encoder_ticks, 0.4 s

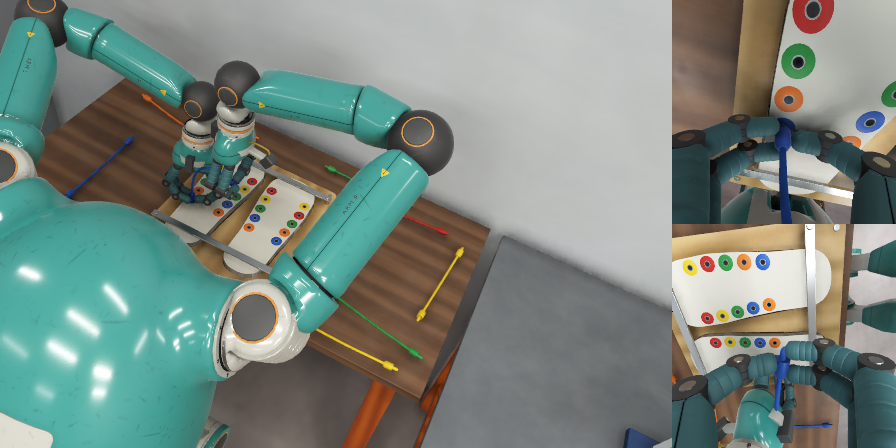R joints 151 52 -89 119 -60 78 97, 364 -11 936, 1 2 -100, -100 6 0, 6, tips 0 -14 129, 12 9 130, -12 9 130. L joints 129 62 -92 121 -70 76 6, 383 96 810, -19 0 -98, 22 -97 -4, 6, tips 0 14 128, 12 -12 130, -12 -7 129. Torso joints 329. Base. Camera -280 -398 1752, 62 17 -76, 43 -89 15
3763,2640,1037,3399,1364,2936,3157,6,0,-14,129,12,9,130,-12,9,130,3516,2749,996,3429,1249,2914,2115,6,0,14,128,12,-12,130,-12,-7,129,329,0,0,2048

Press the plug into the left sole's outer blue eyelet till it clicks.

3764,2641,1038,3398,1365,2937,3156,0,0,-9,127,12,4,127,-12,4,128,3586,2769,986,3507,1178,2903,2202,7,0,14,128,12,-11,130,-12,-7,128,328,0,0,2048
